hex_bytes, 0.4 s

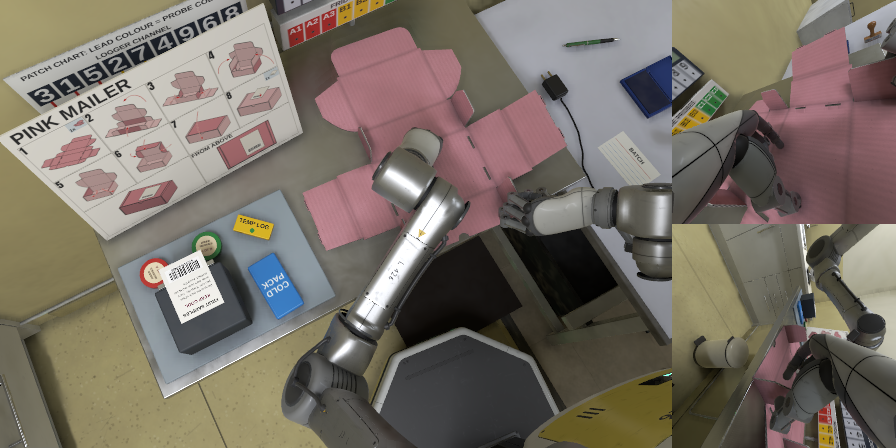R 326 928 311, -31 74 59, -91 -5 -41, 15, tips 16 28 122, 18 72 124, 7 47 81, -11 44 72. L 158 958 381, 0 100 0, -41 0 -91, 46, tips 12 -8 133, 16 -93 135, 7 -47 80, -11 -43 71. Base. Camera 975, 0 96 28, 100 0 0

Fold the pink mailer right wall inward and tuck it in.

8647FA876800800800F3A81183F7FF80D7B6802800800800800800800800800800800800800B2F8008008007F47FA801800800800800800800800800800
